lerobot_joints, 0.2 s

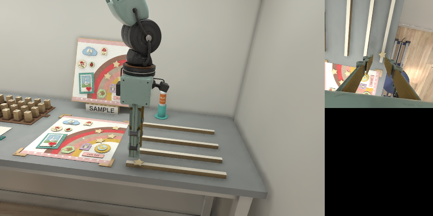R joints 59 37 114 2 29 28, 396 -594 74, 1 1 -100, -100 -3 -2, 48. Torso joints 121. Camera -198 -687 464, 92 3 -39, 6 -99 8
{"j1.pos": 58.8, "j2.pos": 37.1, "j3.pos": 113.5, "j4.pos": 1.9, "j5.pos": 29.4, "j6.pos": 28.1, "grip.pos": 28, "t1.pos": 120.6}

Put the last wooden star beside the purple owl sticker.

{"j1.pos": 59.5, "j2.pos": 38.1, "j3.pos": 113.3, "j4.pos": -0.3, "j5.pos": 28.4, "j6.pos": 31.7, "grip.pos": 28, "t1.pos": 120.6}
